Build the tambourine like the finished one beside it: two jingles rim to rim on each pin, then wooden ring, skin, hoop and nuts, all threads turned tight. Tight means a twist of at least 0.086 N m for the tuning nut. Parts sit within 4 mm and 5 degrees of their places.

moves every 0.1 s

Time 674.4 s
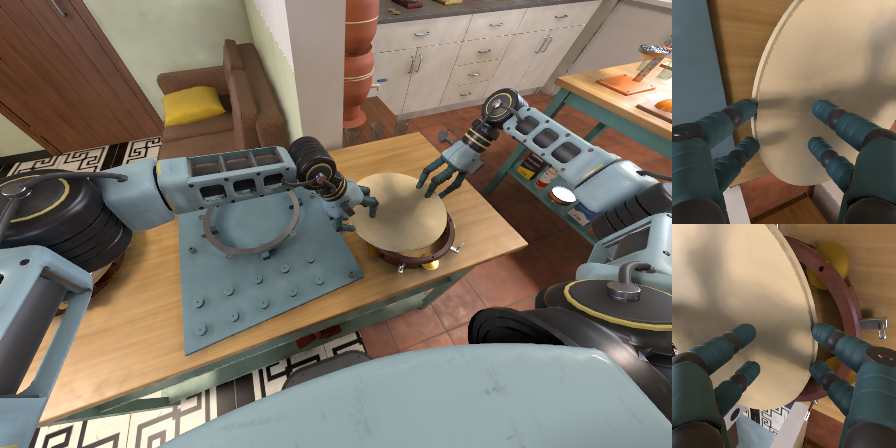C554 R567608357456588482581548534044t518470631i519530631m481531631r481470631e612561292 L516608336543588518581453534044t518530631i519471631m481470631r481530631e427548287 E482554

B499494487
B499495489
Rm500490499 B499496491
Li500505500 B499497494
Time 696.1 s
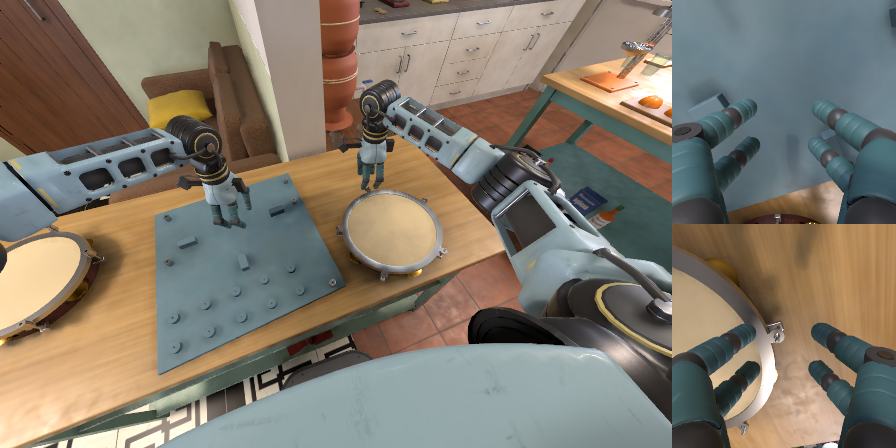C554 R525613375499600500492500600043t518470631i519530631m481530631r481470631e574566317 L438613341499600500502500600043t518530631i519471631m481471630r481530631e400542275 E482554

B499532559
B499533559
B499529552
B499521538
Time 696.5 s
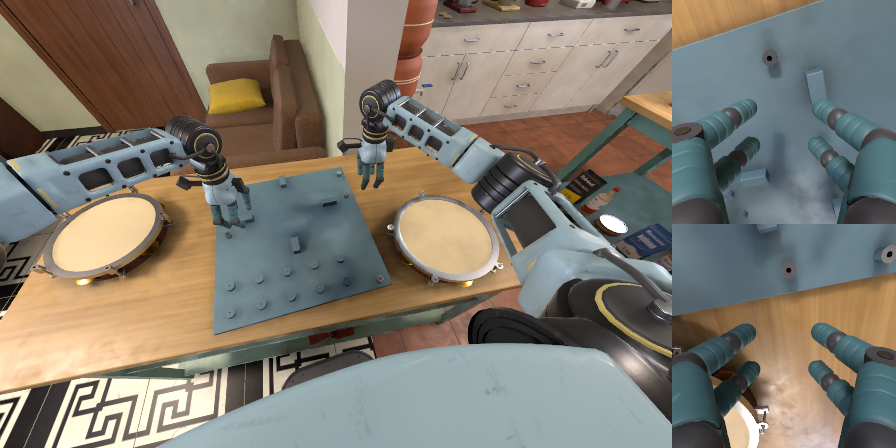C554 R527613375501600500492500600043t518470631i519530631m481530631r481470631e578566317 L439613341500600500502500600043t518530631i519471631m481471630r481530631e404542275 E482554

B500510519
hold
hold
hold
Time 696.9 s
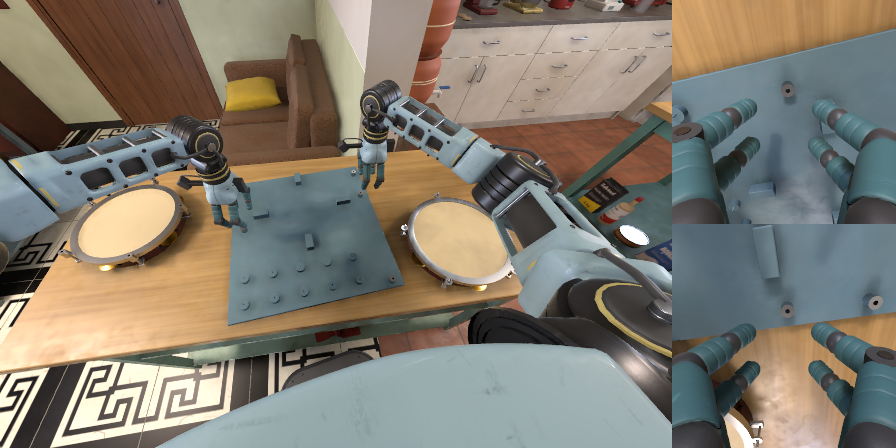C554 R527613375500600500492500600043t518470631i519530631m481530631r481470631e577566317 L439613342500600500502500600043t518530631i519471631m481471630r481530631e403542276 E482554

hold
hold
hold
hold
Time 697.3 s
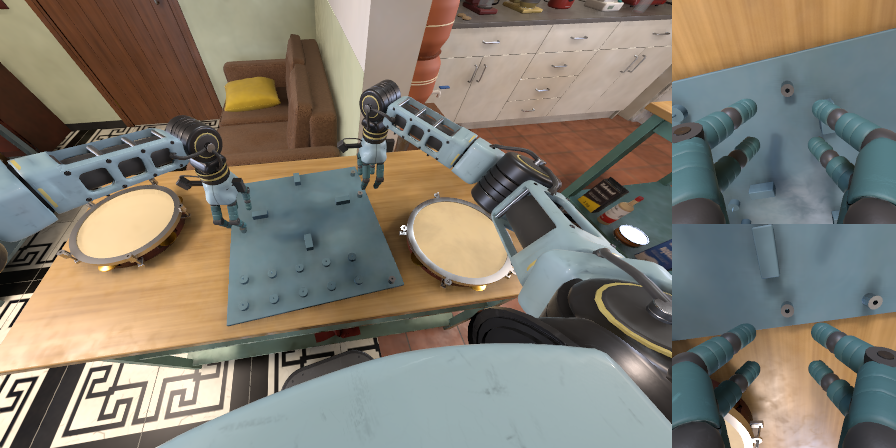C554 R526613375500600500492500600043t518470631i519530631m481530631r481470631e577566317 L439613341500600500502500600043t518530631i519471631m481471630r481530631e403542276 E482554

hold
R501511501t500505500i500495500m500495500r500505500 L503511500t500495500i500504500m500504500r500495499
R501522502 L504522501
R501528503t500505500m500495500r500505500 L504528502i500504500m500504501r500495500
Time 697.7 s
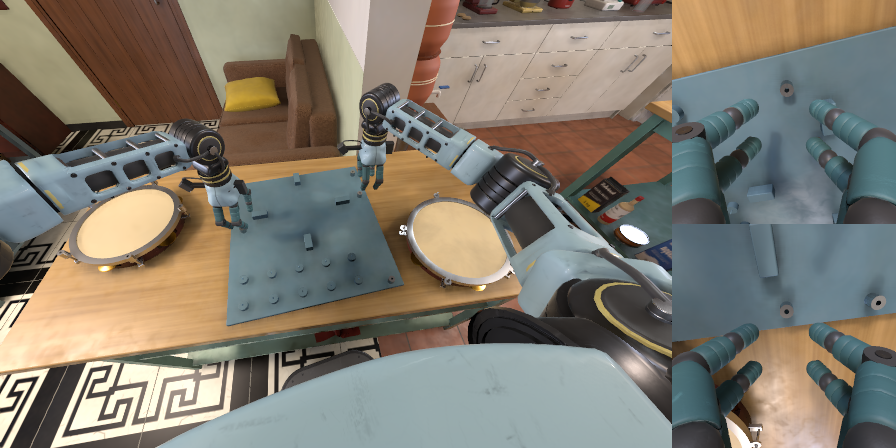C554 R526615375500600500492500600039t518472631i519528631m481528631r481472631e576567317 L439615342500600500502500600040t518528631i519472631m481472630r481528631e403544276 E482554

R501526502m500496499 L503526501t500496500i500504500m500504500r500496500
R501517501t500508498i500488497m500487496r500513497 L502517500t500495499i500508499m500508499r500492499
Rt500503499i500496499m500495499r500504499 Lt500498500i500502500m500502500r500498500
R500502499t500508498i500489497m500489497r500511497 L500503499t500494499i500509498m500509498r500491498
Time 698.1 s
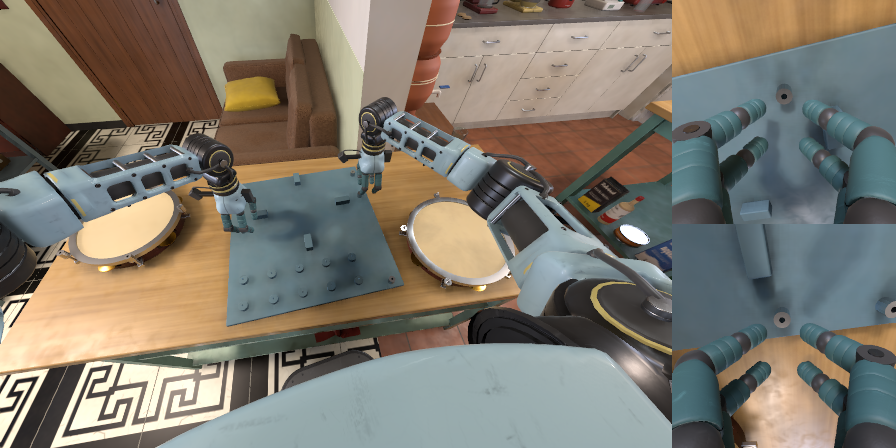C554 R527623376500600500492500600025t518479630i519520630m481520630r481480630e576569316 L440622342500600500502500600028t518522630i519478630m481478630r481522631e405547277 E482554

Rt500497502i500504502m500505502r500495502 Lt500501501i500498501m500498501r500502501
Rt500496502r500495502 L499500499
Rt500495501i500506502 Li500496501
R499503498 L499503499
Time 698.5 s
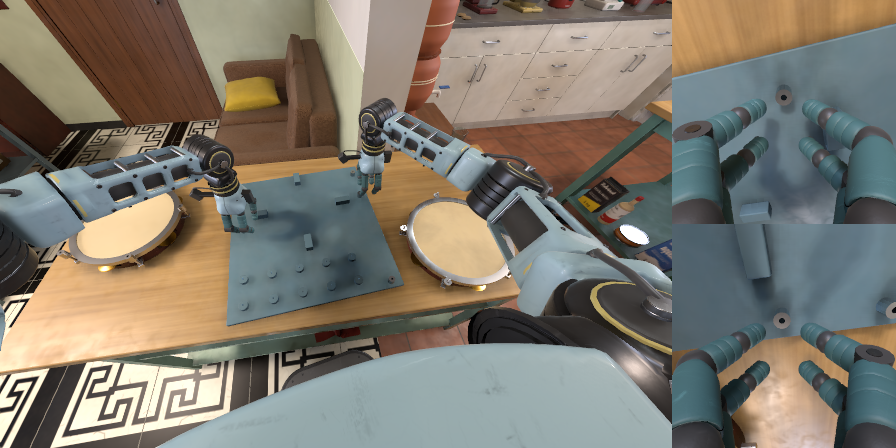C554 R527623376500600500492500600028t518477631i519522631m481522631r481479631e575569317 L440623342500600500502500600029t518522631i519478631m481478631r481522631e405547277 E482554

R499509498 L499509498501500499500r500501500
R499514498r500499500 L499515498
R499518498 L499518498
R499516498 L499516499
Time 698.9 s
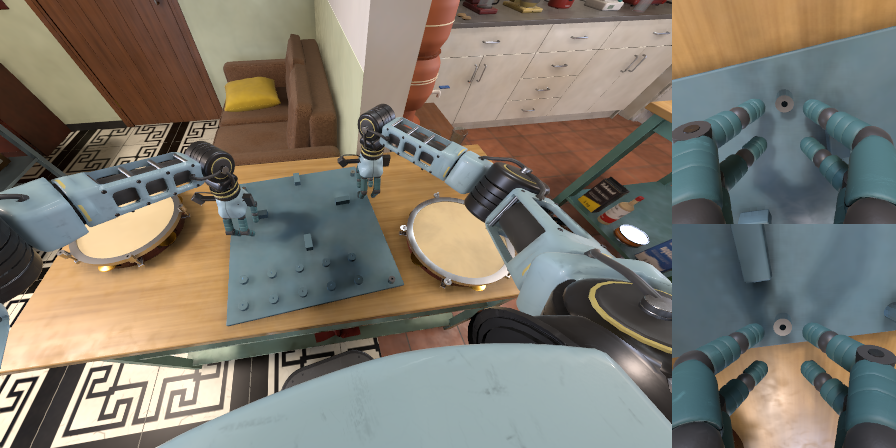C554 R526626376500600500492500600030t518477631i519523631m481523631r481477631e575571316 L440626342500600500502500600030t518523631i519477631m481477631r481523631e405549277 E482554

hold
hold
hold
hold
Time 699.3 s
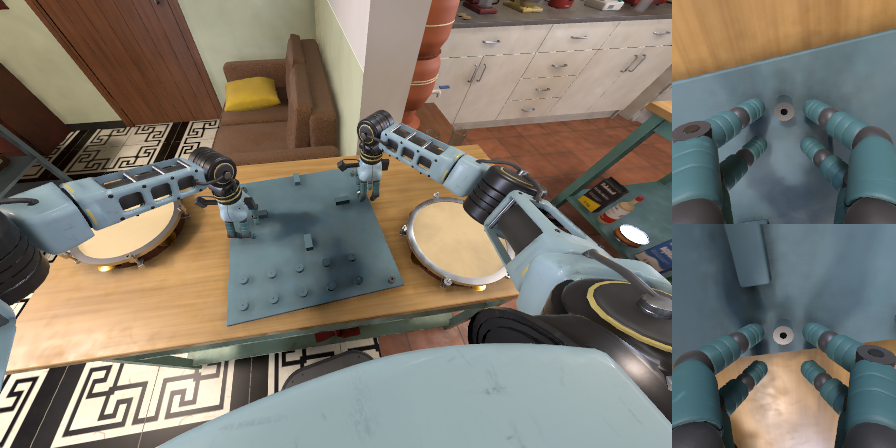C554 R526630376500600500492500600030t518477631i519523631m481523631r481477631e575572316 L440630342500600501502499600030t518523631i519477631m481477631r481523631e405551277 E482554

Rt500506500i500494500m500494500r500507500 L500500499t500493500i500506500m500506500r500494500
Rt500504500i500497499m500497499r500504499 Lt500497499i500504499m500504499r500496499
Rt500509497i500485495m500485495r500515495 Lt500490496i500515495m500516495r500484495
Rt500505500i500495500m500495500r500505500 Lt500495500i500505500m500505500r500495500
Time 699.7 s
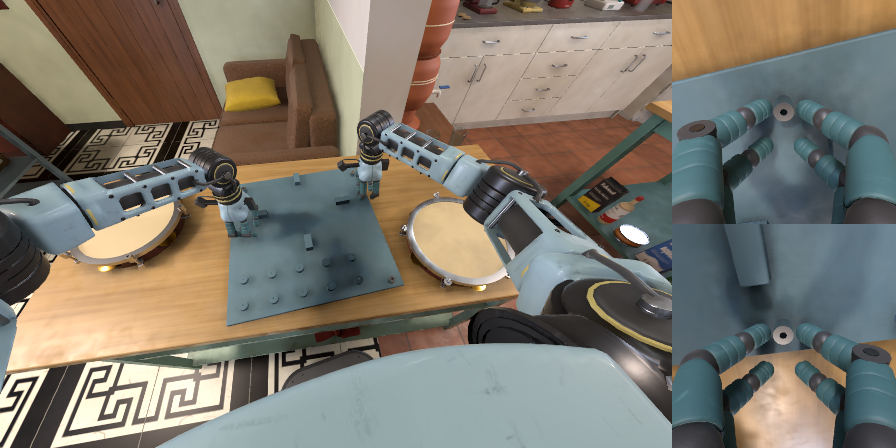C554 R526630376500600500492500600015t518484630i519515629m481515629r481486629e575572316 L440630342500600501502499600014t518515629i519486629m481486629r481514629e405551277 E482554

Rr500503501 Lt500497501
Rt500496501i500505502m500500502r500500502 Lt500505502i500495502m500500502r500500502
Rt500502499i500496499m500496499r500504499 Lt500496498i500508497m500507497r500493497
Rt500513495i500481492m500482492r500519492 Lt500485494i500522490m500522490r500478490
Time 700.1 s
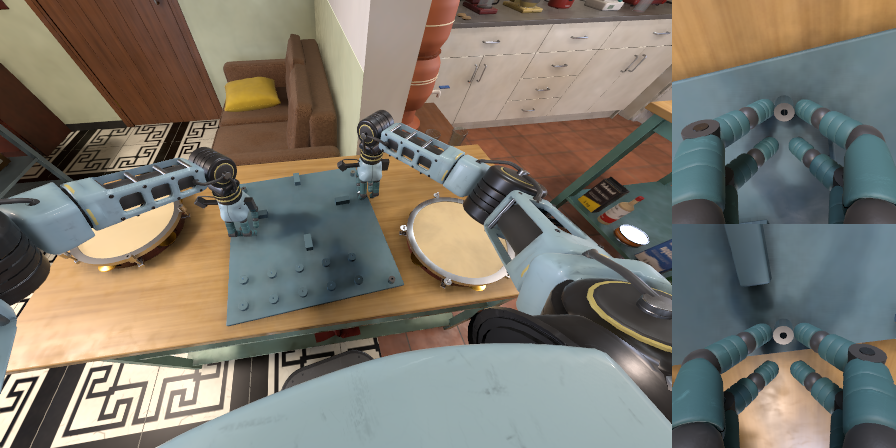C554 R526630376500600500492500600016t518483630i519516631m481513631r481487631e575572316 L440630342500600501502499600016t518516631i519485630m481488630r481512630e405551277 E482554

Rt500521490i500469483m500472483r500529483 Lt500477489i500532482m500530482r500470482
Rt500501500i500497499m500498500r500502500 Lm500524485r500476485
Rt500508497i500485493m500490496r500510495 Lt500482491i500527485m500521487r500479487
Rt500515493i500475486m500480489r500520488 Lt500483493i500526487m500519489r500481489
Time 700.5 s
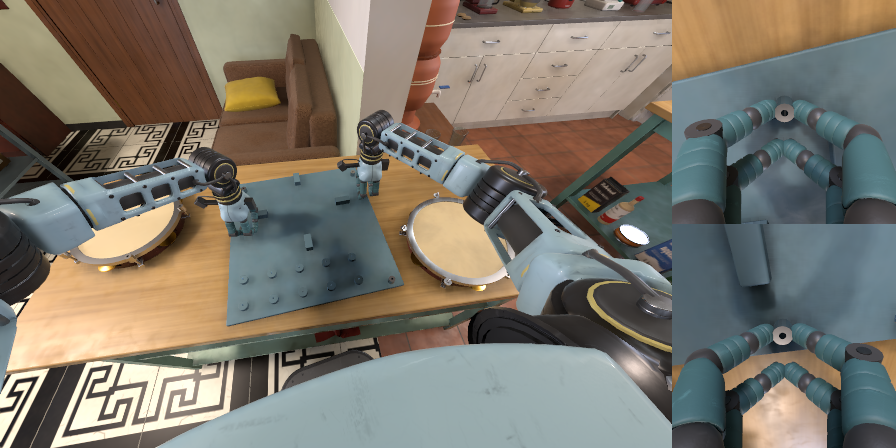C554 R526630376500600500492500600010t518486630i519512630m481506628r481495628e575572316 L440630342500600501502499600009t518513630i519488629m481495627r481505627e405551277 E482554

Rt500517492i500474486m500479487r500521487 L500498499t500484493i500524487m500518490r500482490
R500497499i500475487m500480488 L501490499500498500500t500485493i500524487m500517490r500483490
R501494499t500515493i500476487m500481489r500519488 L504480499500493500500t500486493i500523488m500516491r500484491
R502486498500499501500t500515494i500477488r500519489 L511467500500481500500t500487494i500522489m500515492r500485492
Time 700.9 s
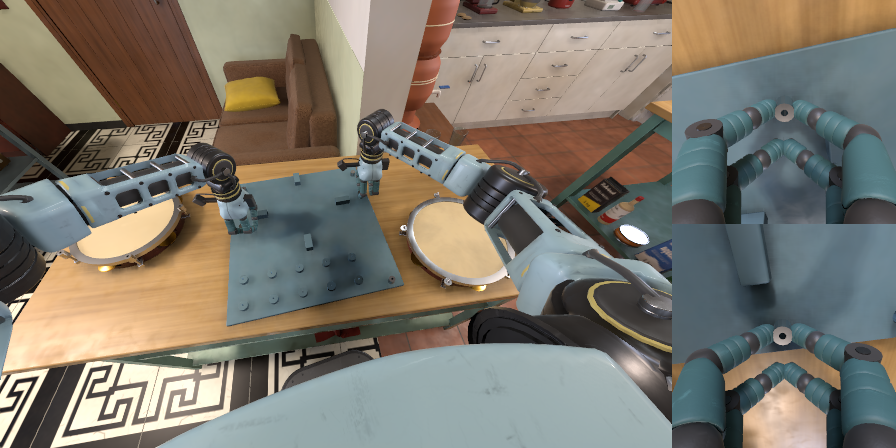C554 R527629376500600500492500600009t518487629i519512630m481505628r481495628e575571316 L441626342501600501497499600009t518513630i519488630m481495628r481505628e405549277 E482554

R505479497500498501500m500482490r500518489 L519458500500467500500i500521490
R511470495500495501500t500514494 L532459501500452500500t500487495m500514493r500486493
R518464493500492500500 L544466500499442500500
R529464490500488500500i500478489m500483491r500517490 L554479499499436500500
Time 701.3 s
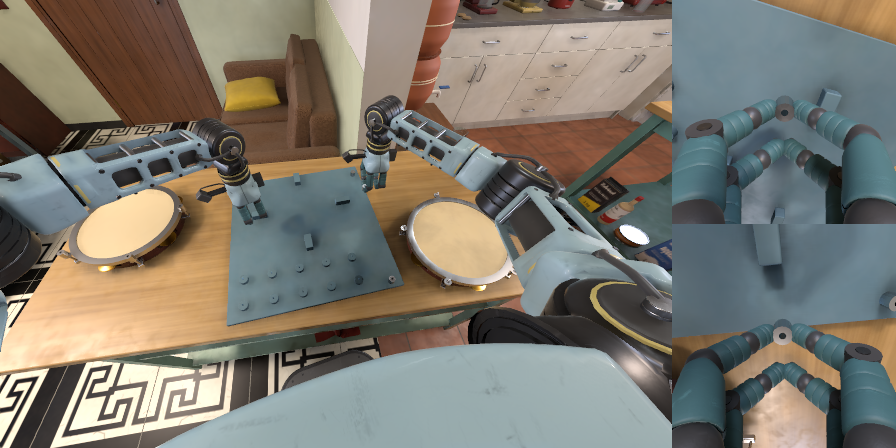C554 R530619375499600500486500599009t518487630i519512630m481506628r481495628e579569316 L451614343500600501448500585009t518513630i519488630m481494628r481505628e408543279 E482554

R538469486500486500500i500479489 L560489497499433500500e537492518
R544478484499485500500t500513494i500479490m500484491r500517491 L563496494500431500500t500488495i500519491m500513493r500487493e539494517
R544487483499486500500r500516491 L562498492500432500500i500518491m500512493r500488493e540494515
R536494485499489500500 L556499491500438499500i500518492m500512494r500489494
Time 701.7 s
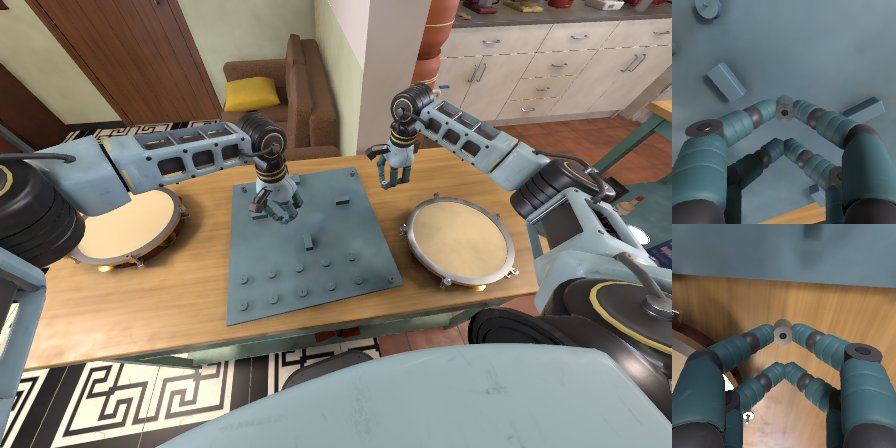C554 R543613370499600500470500596009t518487629i519512630m481506628r481495628e591565311 L471612341499600500403499526009t518513630i519488630m481494628r481505628e420541285 E482554

R526497489500492499500 L547499492500448499500t500489496m500511494
R514498493 L530500494500465499500
hold
hold
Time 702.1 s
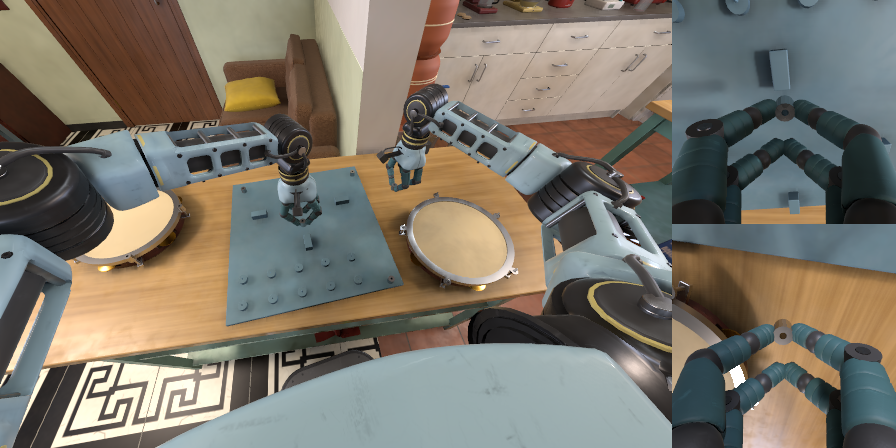C554 R548612368500600500465500594009t518487629i519512630m481506628r481495628e596564308 L481612340500600500401500488009t518513630i519488630m481494628r481505628e428540287 E482554

R500499498499500500500 Li500517493m500510495r500490495
Lt500489496i500516493
R500499499t500512495 Lt500490496
Lm500509495r500491495
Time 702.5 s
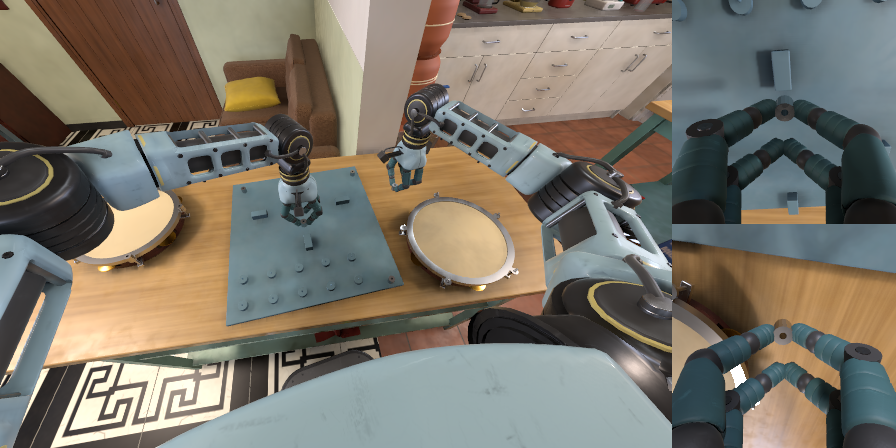C554 R549612368499600499465500594009t518487629i519512630m481506628r481495628e596564308 L481612340500600500401500487010t518513630i519488630m481494628r481505628e428540287 E482554

hold
Lt500491496i500515493m500509496r500492496 B500498496
B500491484
Ri500479490m500485492 B499482467
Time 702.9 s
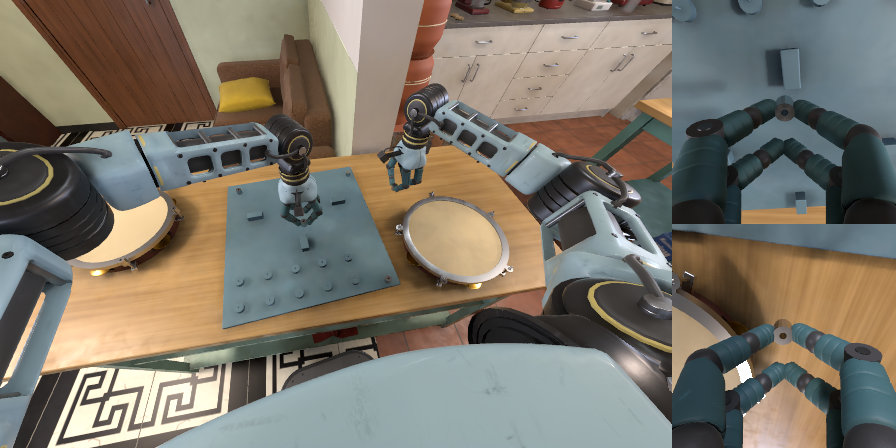C554 R549612368500600499465501594009t518487629i519512630m481506628r481495628e596564309 L482612340501600500401501487010t518513630i519488630m481494628r481506628e428540286 E482554

Lt500490496i500516492r500491495 B499473451
Li500517492m500510495r500490495 B499467440
Lt500489496m500511495r500489495 B498464435
B498464435
